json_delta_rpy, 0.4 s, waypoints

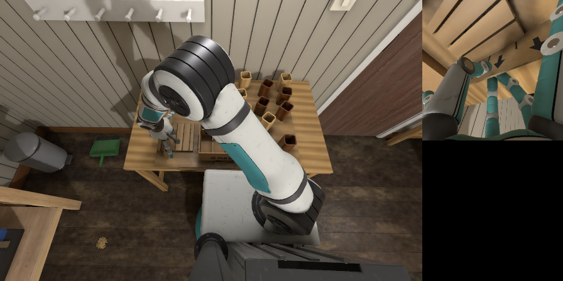R 397 424 108, 24 0 -97, -2 100 0, 14, tips 0 -15 147, 109 -35 133, 9 13 147, -9 12 147, -109 -35 133. Base. Camera 2 192 902, 42 1 -91, 4 -100 0

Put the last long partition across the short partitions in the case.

{"arm": {"position": {"x": 0.0, "y": 0.1, "z": 0.0}, "grip": 0.02, "thumb": {"thumb_x": 0.0, "thumb_y": 4.5, "thumb_z": 0.0}, "index": {"index_x": 3.6, "index_y": -1.1, "index_z": -3.6}, "middle": {"middle_x": -2.5, "middle_y": -4.5, "middle_z": 0.0}, "ring": {"ring_x": 4.2, "ring_y": -4.7, "ring_z": 0.1}, "little": {"little_x": -3.4, "little_y": -1.0, "little_z": -3.4}}, "base": {"forward": 0.0, "left": -0.2, "turn_left": 0.0}}
